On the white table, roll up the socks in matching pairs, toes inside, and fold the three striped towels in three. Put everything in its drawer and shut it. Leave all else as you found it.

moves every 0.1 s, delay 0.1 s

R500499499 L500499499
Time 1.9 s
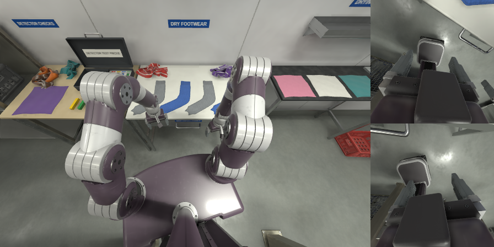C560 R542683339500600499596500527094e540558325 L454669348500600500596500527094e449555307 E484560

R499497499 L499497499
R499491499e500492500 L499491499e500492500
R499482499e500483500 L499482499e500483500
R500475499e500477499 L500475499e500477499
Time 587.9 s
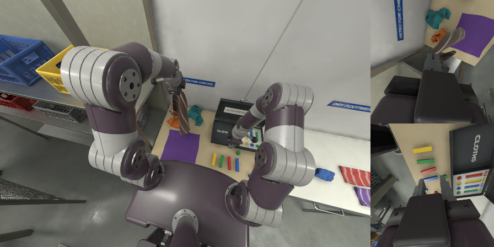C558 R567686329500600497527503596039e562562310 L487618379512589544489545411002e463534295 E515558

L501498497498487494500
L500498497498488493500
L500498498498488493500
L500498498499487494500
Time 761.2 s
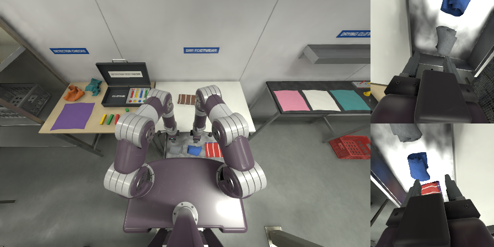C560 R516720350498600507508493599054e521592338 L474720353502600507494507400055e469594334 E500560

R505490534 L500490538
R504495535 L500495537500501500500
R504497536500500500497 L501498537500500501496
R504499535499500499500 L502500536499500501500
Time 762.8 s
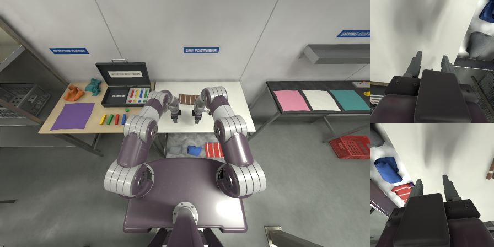C559 R520716386499600505507495600052e528602345 L477716390501600505492505400051e466607344 E500560

B539491500
B547490500
B552488500
B553488500
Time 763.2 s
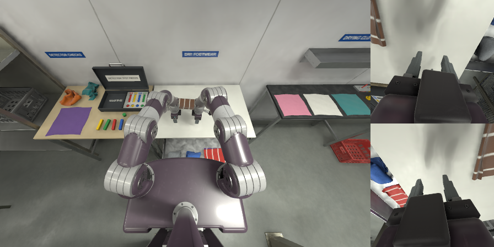C560 R520716385499600505508495600052e528602346 L476716389501600505493505400051e466607344 E500560

R500498497 B552488501
B547489501
B540491500
B530494500
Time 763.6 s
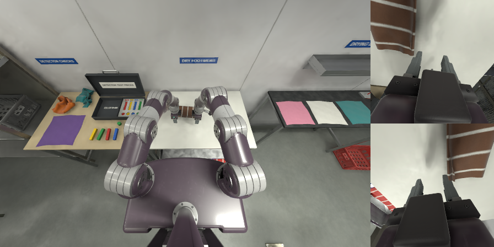C560 R520717384499600505508495600052e527601343 L476717388501600505493505400051e466606342 E500560

B519496500
hold
hold
hold
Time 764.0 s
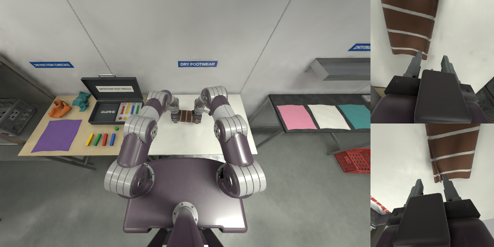C560 R520717383499600505507495600052e527601341 L476717387501600505493505400051e465606339 E500560

hold
hold
hold
hold
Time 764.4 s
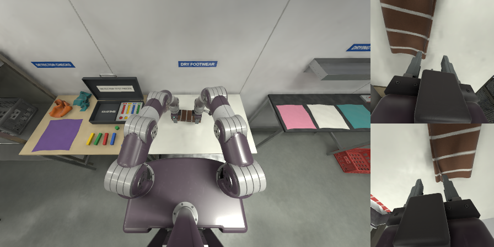C560 R520716385499600505508495600052e527601343 L476716389501600505492505400051e466607341 E500560

hold
hold
hold
R499510505500501500497 L501509507500501500496
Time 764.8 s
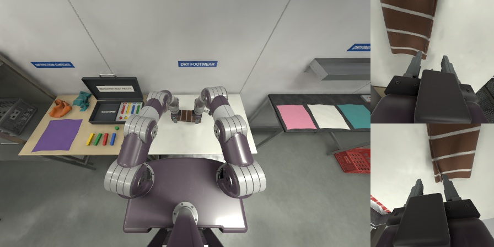C560 R520716385499600505508495600052e527601343 L476716388501600505493505400051e466606341 E500560

R497520511501502499495 L503520515501502500494
R497522512501503499500 L503523515501502501500
R498518509501503499500 L502518511501502501500
R499515503 L501514505
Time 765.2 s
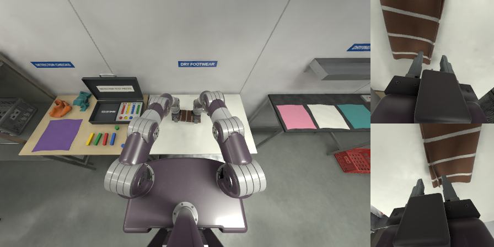C560 R519724389500600505511495599047e527613343 L477724393500600505490505401045e466620341 E500560

R499512499 L501511501
R500510499 L500510499
R500509500 L500508499501500500497
R500507499 L500506499
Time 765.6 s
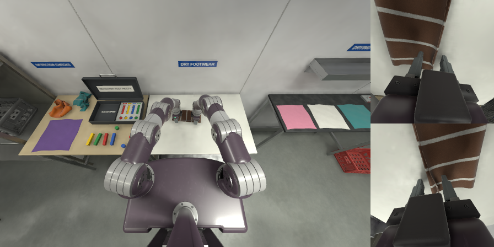C560 R519729390501600505511494599047e526619343 L477729395500600505489505401045e466626341 E500560

R500504500501500500492 L500503500501500499495
L500501500
R500500503502500500491 L500501500501500500495
R501501503502500500500 L500501501
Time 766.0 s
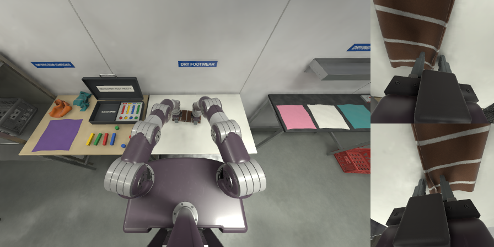C560 R519731390501600506512494599033e527620343 L478730396501600507489507401032e466627341 E500560

R501500504502500500493 L500501502502500500494
R501500503502500500500 L500501503
R500500503502500500490 L500501502501500500490
R500500503 L500501503502500500500
